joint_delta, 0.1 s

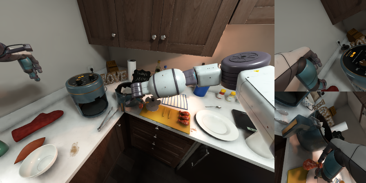R joints 108 26 -116 105 43 -72 65, 725 -42 1023, 17 -44 -88, 93 36 0, 11, tips 21 32 153, 24 73 155, 9 55 85. L joints 15 108 4 120 61 -66 72, 599 550 1330, 21 13 -97, -82 -51 -25, 49, tips 22 -23 153, 30 -93 154, 6 -93 154. Torso joints 551. Base. Head 0 36. Camera 139 0 1547, 81 0 -59, 0 -100 0

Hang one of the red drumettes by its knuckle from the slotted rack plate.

R497518497496493515489489t500504500i500496499m500500500 L499500501500500500500499t500500500i500500500m500500500 B500500500
